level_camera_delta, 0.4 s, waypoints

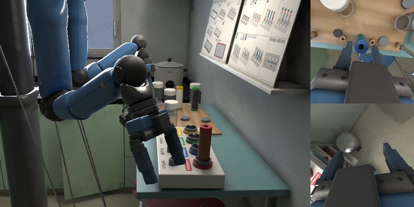R 29 308 546, 36 88 -30, -63 0 -78, 94. L -16 320 1335, 26 97 1, 2 0 -100, 45. Base. Camera 486, 1 28 96, 100 -2 0

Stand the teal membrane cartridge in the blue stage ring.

R500500500 L501552500 B500500500
